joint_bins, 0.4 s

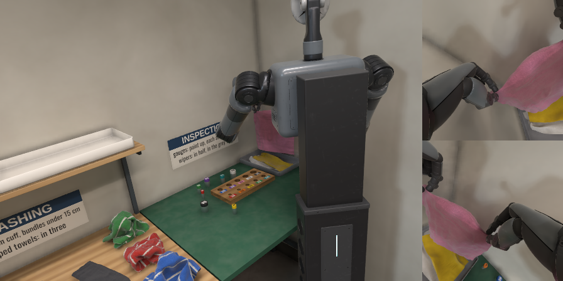R joints 27 9 -46 111 -18 -108 81, 532 -25 310, 19 8 -98, 83 -55 12, 0, tips 17 35 123, 24 50 124, 6 45 63, -14 43 56. L joints 33 24 -17 99 37 -75 -10, 662 132 311, 16 0 -99, -75 65 -12, 0, tips 17 -39 122, 24 -54 123, 6 -45 63, -14 -43 56. Torso joints 789. Base. Camera -1007 341 770, 94 4 -34, -1 -99 -13

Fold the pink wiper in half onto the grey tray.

134 122 135 108 118 127 147 0 128 128 128 128 128 128 128 128 128 128 128 128 163 120 120 75 154 145 90 0 128 128 128 128 128 128 128 128 128 128 128 128 128 128 128 128
